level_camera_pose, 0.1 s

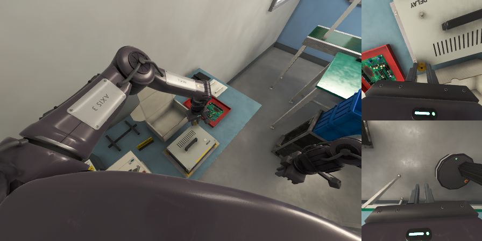R 435 610 111, -1 100 0, -63 -1 -77, 12. L 83 662 397, 0 100 0, -93 0 -38, 24. Base. Head 10 58. Camera 742, 0 85 53, 100 0 0
R609653278499600500437499423012 L521665349500600500407500462024 B500500500 E500500

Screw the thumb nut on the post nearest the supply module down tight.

L521665349500600500405500470039
